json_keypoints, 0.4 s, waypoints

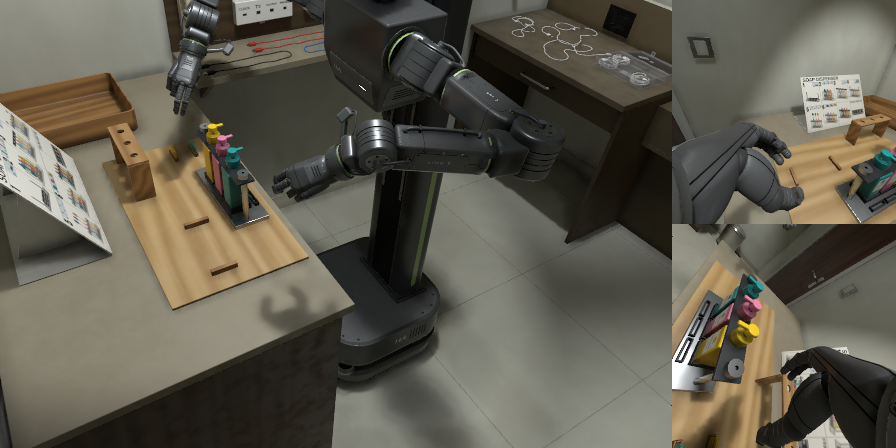R 497 -170 1008, 26 -16 -95, 55 83 1, 66, tips 12 0 104, 20 78 105, 5 79 105, -8 34 55, -17 33 50. L 440 296 1060, 0 -65 -76, -100 -1 0, 36, tips 12 -15 104, 20 -63 106, 5 -63 106, -9 -34 56, -18 -33 50. Base. Camera 818 1045 1698, -41 -63 -66, -86 51 4
{"right": {"points": [465.8, -150.5, 1122.1, 473.0, -205.4, 1007.3, 520.8, -133.6, 1008.3], "thumb": [12.3, -0.2, 104.2], "index": [19.7, 78.3, 105.2], "middle": [5.0, 78.8, 105.5], "ring": [-8.4, 33.7, 55.2], "little": [-17.5, 33.0, 49.7]}, "left": {"points": [439.8, 374.3, 1150.7, 412.4, 295.5, 1060.0, 468.3, 296.1, 1059.8], "thumb": [12.3, -15.0, 104.2], "index": [19.7, -63.4, 105.7], "middle": [5.0, -63.5, 105.5], "ring": [-8.7, -34.0, 55.7], "little": [-18.4, -32.7, 50.1]}, "base": [0.0, 0.0, 0.000]}

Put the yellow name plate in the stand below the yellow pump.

{"right": {"points": [453.9, -222.4, 1063.4, 497.1, -277.9, 957.1, 519.5, -194.8, 957.7], "thumb": [12.3, -0.1, 104.2], "index": [19.7, 78.5, 105.2], "middle": [5.0, 79.0, 105.5], "ring": [-8.8, 33.7, 54.8], "little": [-17.2, 33.1, 49.8]}, "left": {"points": [439.8, 374.2, 1150.8, 412.4, 295.4, 1060.1, 468.2, 296.0, 1059.9], "thumb": [12.8, -14.3, 105.0], "middle": [5.0, -64.2, 105.5], "little": [-18.2, -32.7, 50.2]}}
